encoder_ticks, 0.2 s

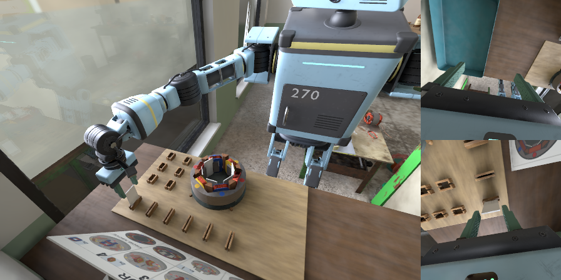R joints 93 39 -80 27 -97 85 -102, 586 -535 959, 0 0 -100, 100 -1 0, 48. L joints 116 45 -77 70 -88 115 -154, 530 371 1228, 0 0 -100, 0 -100 0, 110. Torso joints 497. Base. Camera 840 -101 1474, -71 -33 -63, -39 92 -5
3103,2496,1139,2360,943,3018,891,48,3369,2566,1177,2849,1044,3356,300,110,497,0,0,2048

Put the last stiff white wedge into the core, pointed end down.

3097,2499,1141,2366,944,3011,890,48,3369,2566,1177,2849,1045,3356,301,110,497,0,0,2048
